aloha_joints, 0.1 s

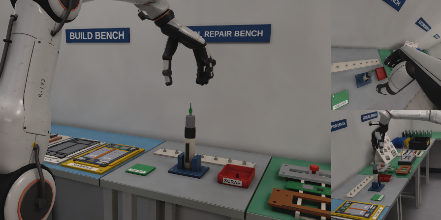R joints 1 12 74 -51 81 28, 688 -94 332, 1 0 -100, 67 -74 1, 88, tips 21 12 177, 30 121 179, 5 121 178, -18 122 172, -39 125 155. Torso joints 397. Camera -304 -425 422, 91 37 -18, 37 -93 1
[0.021, 0.208, 1.293, -0.888, 1.411, 0.492, 0.64, 0.021, 0.012, 0.177, 0.030, 0.121, 0.179, 0.005, 0.121, 0.178, -0.018, 0.122, 0.172, -0.039, 0.125, 0.155, 0.397]

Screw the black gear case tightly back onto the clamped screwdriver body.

[0.020, 0.177, 1.316, -0.888, 1.433, 0.476, 0.65, 0.021, 0.012, 0.177, 0.030, 0.121, 0.179, 0.005, 0.121, 0.178, -0.018, 0.122, 0.172, -0.039, 0.125, 0.155, 0.397]
